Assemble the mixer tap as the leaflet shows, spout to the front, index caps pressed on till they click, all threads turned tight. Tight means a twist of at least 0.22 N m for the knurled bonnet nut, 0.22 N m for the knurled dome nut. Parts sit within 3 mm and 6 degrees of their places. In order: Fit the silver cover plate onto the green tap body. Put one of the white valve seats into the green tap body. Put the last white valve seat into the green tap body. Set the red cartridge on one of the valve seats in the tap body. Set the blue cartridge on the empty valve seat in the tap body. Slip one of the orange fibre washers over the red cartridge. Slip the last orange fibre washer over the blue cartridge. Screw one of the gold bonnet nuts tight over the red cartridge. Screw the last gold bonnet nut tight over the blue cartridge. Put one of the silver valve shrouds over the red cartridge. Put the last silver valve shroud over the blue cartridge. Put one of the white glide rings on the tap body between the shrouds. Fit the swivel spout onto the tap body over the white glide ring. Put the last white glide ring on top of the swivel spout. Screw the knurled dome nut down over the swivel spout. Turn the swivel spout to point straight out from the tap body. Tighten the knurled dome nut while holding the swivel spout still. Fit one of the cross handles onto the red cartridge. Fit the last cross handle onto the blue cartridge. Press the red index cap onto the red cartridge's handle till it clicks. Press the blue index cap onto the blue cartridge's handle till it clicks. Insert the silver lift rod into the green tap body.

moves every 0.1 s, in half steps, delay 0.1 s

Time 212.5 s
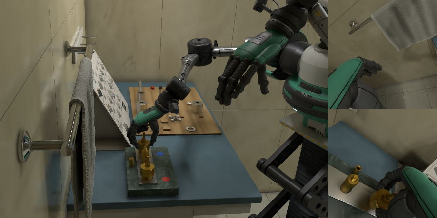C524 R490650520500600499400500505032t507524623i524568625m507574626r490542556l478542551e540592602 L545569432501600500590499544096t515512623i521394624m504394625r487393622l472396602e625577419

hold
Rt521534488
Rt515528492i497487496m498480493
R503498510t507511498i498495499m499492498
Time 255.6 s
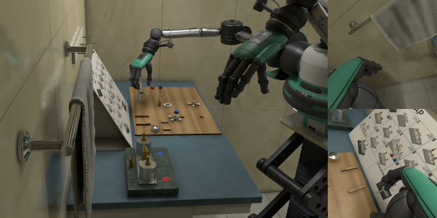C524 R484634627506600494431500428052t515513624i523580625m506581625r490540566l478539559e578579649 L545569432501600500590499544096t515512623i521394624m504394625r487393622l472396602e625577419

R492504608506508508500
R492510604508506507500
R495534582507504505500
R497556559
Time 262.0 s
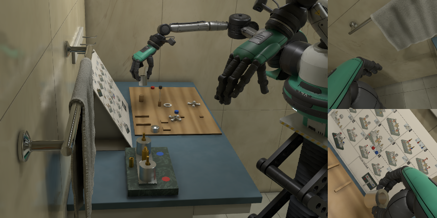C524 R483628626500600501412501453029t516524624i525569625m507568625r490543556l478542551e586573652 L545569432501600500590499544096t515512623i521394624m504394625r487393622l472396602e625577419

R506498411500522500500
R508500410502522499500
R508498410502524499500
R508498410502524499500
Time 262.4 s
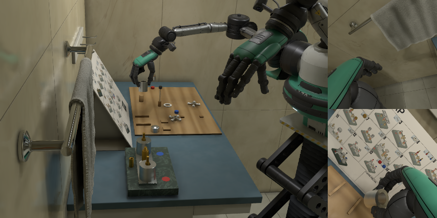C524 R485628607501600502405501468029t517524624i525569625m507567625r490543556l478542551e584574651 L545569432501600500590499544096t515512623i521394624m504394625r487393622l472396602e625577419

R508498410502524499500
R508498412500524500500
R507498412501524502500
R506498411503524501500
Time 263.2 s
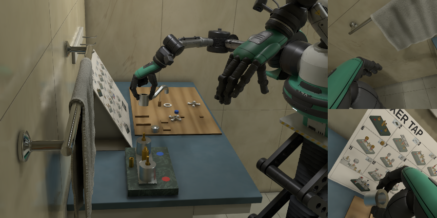C524 R487628570502600502400502502029t517524624i525569625m507567625r490543556l478542551e562589638 L545569432501600500590499544096t515512623i521394624m504394625r487393622l472396602e625577419

R508498410502524499500e439532419
R506498411502524499500
R506498411502522499500t502534487i497482495m498484493
R508500410502522499500
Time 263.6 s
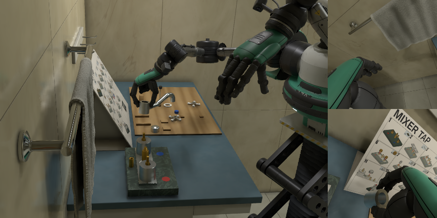C524 R489627551502600502402502519029t517524624i525569625m507567625r490543556l478542551e549597621 L545569432501600500590499544096t515512623i521394624m504394625r487393622l472396602e625577419

R508498412502524499500
R508498412500524500500
R506498411500522500500
R506498411500522500500e484494397
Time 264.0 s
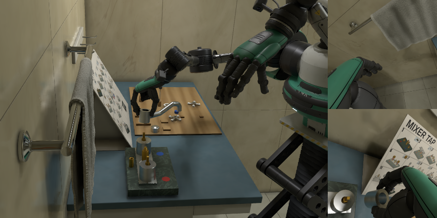C524 R490628533504600502407503536029t517524624i525569625m505567625r490543556l478542551e541601601 L545569432501600500590499544096t515512623i521394624m504394625r487393622l472396602e625577419

R508498410502522499500e490490396
R507496412500524500500e495482398
R507500417500522500500e501476404
R506502429500520500500e507472417
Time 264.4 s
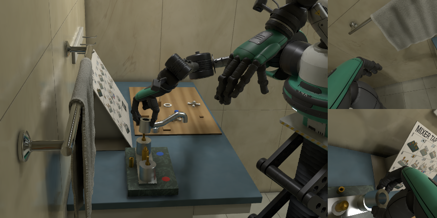C524 R491628514505600502414503551029t517524624i525569625m505567625r490543556l478542551e539599579 L545569432501600500590499544096t515512623i521394624m504394625r487393622l472396602e625577419

R506510453500512500500e506486444
R502516477e505500473
R499514494500502500500e503506492
R500506500t501533488e501502497
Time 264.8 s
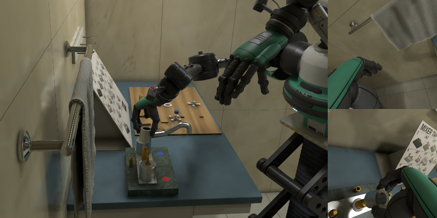C524 R492630503505600502419503559029t517524624i525569625m505567625r490543556l478542551e540596567 L545569432501600500590499544096t515512623i521394624m504394625r487393622l472396602e625577419

hold
hold
hold
hold
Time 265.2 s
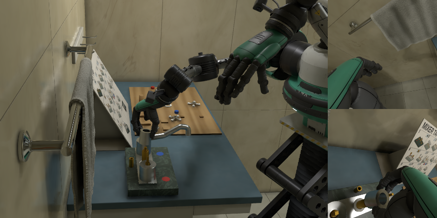C524 R492631503505600502419503559029t515524624i524569625m505567625r490543556l478542551e540596566 L545569432501600500590499544096t515512623i521394624m504394625r487393622l472396602e625577419

hold
R503498501
hold
hold
hold
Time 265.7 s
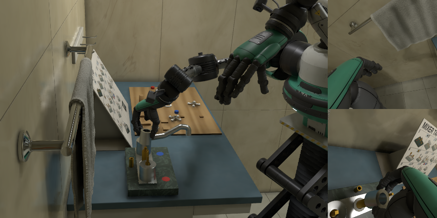C524 R492631503505600502419503559029t515524624i524569625m505567625r490543556l478542551e540596567 L545569432501600500590499544096t515512623i521394624m504394625r487393622l472396602e625577419

R498504501509498491500
R496512500516498483500
R496516497517498481500
R499516498513500485500e508484470
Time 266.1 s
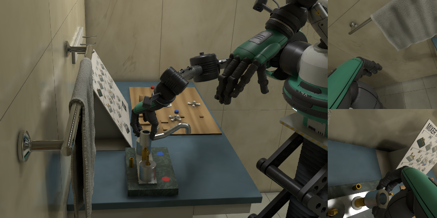C524 R492633503512599509419505559029t515524624i524569625m505567625r490543556l478542551e541595563 L545569432501600500590499544096t515512623i521394624m504394625r487393622l472396602e625577419

R500516500508500494500e503486483
R501518502e501496497
R501522502e501506502
R501528502e502510504
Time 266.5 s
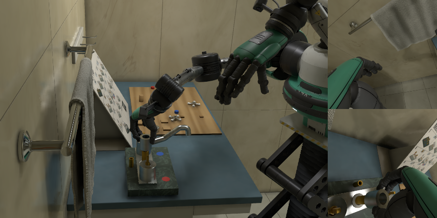C524 R492637503517598514419505559029t515524624i524569625m505567625r490543556l478542551e542593559 L545569432501600500590499544096t515512623i521394624m504394625r487393622l472396602e625577419

R500530500
R500532500499500498500
R500530500
R501530502
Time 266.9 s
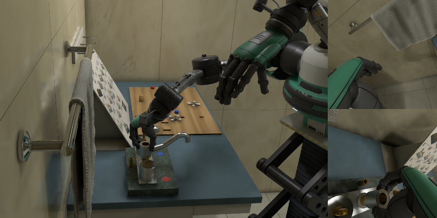C524 R492644503517598513419506559029t515524624i524569625m505567625r490543556l478542551e542596559 L545569432501600500590499544096t515512623i521394624m504394625r487393622l472396602e625577419

R503528501
R501524502
R500514500
hold
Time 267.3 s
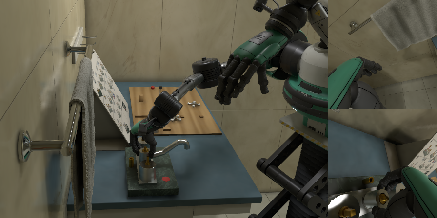C524 R492649503517598513419506559029t515524624i524569625m505567625r490543556l478542551e543599559 L545569432501600500590499544096t515512623i521394624m504394625r487393622l472396602e625577419

hold
R501500502t502526492i498486497m500488495
Rt501509498i499495499m500496498
Rt500499500i500501500m500501500
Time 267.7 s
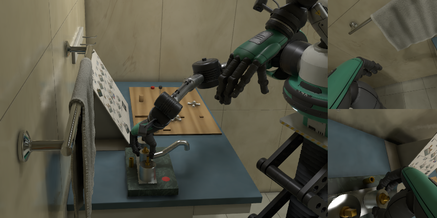C524 R492649503517598513419506559029t515523624i524569625m505567625r490543556l478542551e543599559 L545569432501600500590499544096t515512623i521394624m504394625r487393622l472396602e625577419

Rt500499500m500501500
Rt500499500i500502500m500502500
Rt500499500i500502500m500502500
Rt500495500i500506500m500506500r500499501l500499501
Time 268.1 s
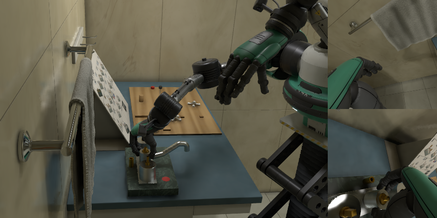C524 R492650503517598513419506559034t515521624i525571625m505569625r490543556l478542551e543599559 L545569432501600500590499544096t515512623i521394624m504394625r487393622l472396602e625577419

Rt500494500i500506500m500507500r500499502l501497503
Rt500496500i499504500m501505500r500498506l501497504
Rt500499500r500499504l501499505
R500496500t500501500m501501500r500499507l500500503
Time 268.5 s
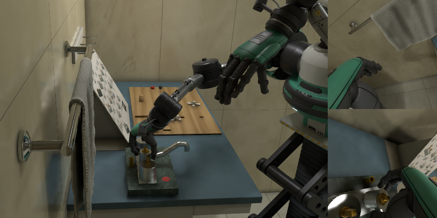C524 R492650503517598513419506559046t515516624i524577625m506576625r490541560l479539554e543599559 L545569432501600500590499544096t515512623i521394624m504394625r487393622l472396602e625577419

R500486500r500499505l500500502
R500472500r500499503l500500502
R500456500r500500501
R500446500r500500501l500500502
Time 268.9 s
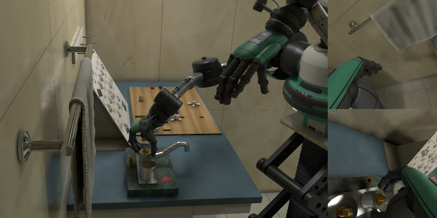C524 R492646503517598513419506559045t515517624i524577625m506577625r490540565l478539558e543598559 L545569432501600500590499544096t515512623i521394624m504394625r487393622l472396602e625577419

R502452499
R503466501
R500482500l501500501
R500494500
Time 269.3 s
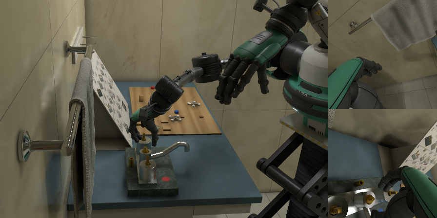C524 R492637503517598513419506559045t515517624i524577625m506577625r490540566l478539559e542594559 L545569432501600500590499544096t515512623i521394624m504394625r487393622l472396602e625577419

hold
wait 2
Rt500497501i500504501m500496498
Rt500488501i497514501m499480487
Rt500479500i495521500m499472471
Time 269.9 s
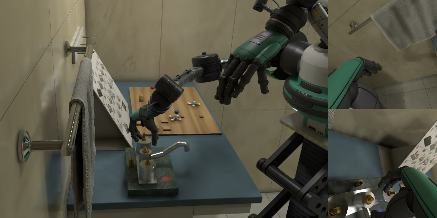C524 R492637503517598513419506559047t515515625i524580626m506574624r490540566l479539560e542594559 L545569432501600500590499544096t515512623i521394624m504394625r487393622l472396602e625577419

Rt500476498i494519499m500474459
Ri494514497m501488466
Rt500492498m501498483
Rm500499492
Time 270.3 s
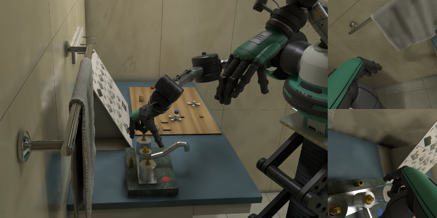C524 R492637503517598513419506559069t515489623i516603625m506544579r490540566l479539560e542594559 L545569432501600500590499544096t515512623i521394624m504394625r487393622l472396602e625577419

hold
Rt500499500
hold
hold
R500482504t500508502i500493502
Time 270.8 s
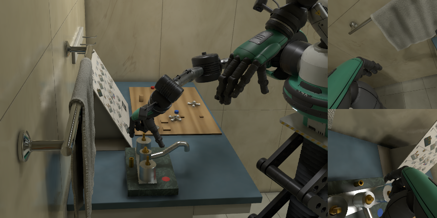C524 R492637503517598513419506559071t515488623i515605624m506543574r490540566l479539560e542594559 L545569432501600500590499544096t515512623i521394624m504394625r487393622l472396602e625577419

R502466513t500512501i500487501e491480518
R506466546497500504500t500512501i500485498e478474564
R512478581496502506500t500509499i500489494e473478606
R516490608494502505500t500509494i500490487e479484632
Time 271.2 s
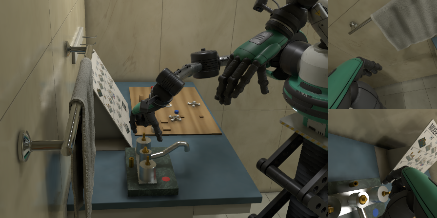C524 R493632507516598513419506559053t515499625i515591625m506543574r490540566l479539560e540591565 L545569432501600500590499544096t515512623i521394624m504394625r487393622l472396602e625577419

R518496616494502505500t500512486i501490485e492478635
R518500616494502505500t501511484i500497492e503466632
R519498613493502503500t500504491i501498495e515458628
R520500615493502503500t499500498i500500499e527474625
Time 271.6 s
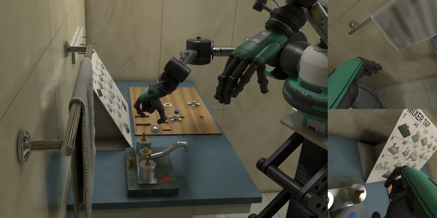C524 R496631529510599508420504559032t516514612i516579609m506543574r490540566l479539560e537586592 L544568432501600500590499544096t515512623i521394624m504394625r487393622l472396602e625577419

R518500616493502503500t499503500i500496498m500500499r500500499l500500499e539490623
R518500616494502505500t500502498i500499500m500501500r499500500l500499500
R518500616494502505500t500503500i500497499m500500499r500500499l500500499
R519498613494502505500t501500498i500501500m500500501r500500501l500500501
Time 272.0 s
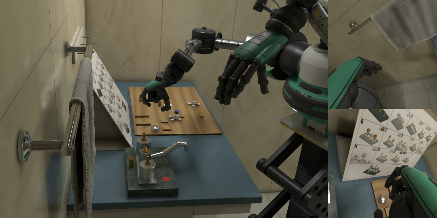C524 R499631553506600502420504560029t515516609i516577608m506543574r490540566l479539559e545583617 L545569432501600500590499544096t515512623i521394624m504394625r487393622l472396602e624577419

R519498613494502505500r500500501
R518500611494502505500r500500501
R516500612494502505500
R518500611495502507500r500500499l500500499
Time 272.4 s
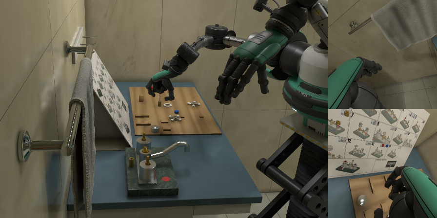C524 R503631576501600497421503561029t516516607i516577608m506543575r490540567l479539560e562583638 L545569432501600500590499544096t515512623i521394624m504394625r487393622l472396602e624577419

R519498613495502507500
R519498613495502507500
R516500612494502505500
R516500612492502506500
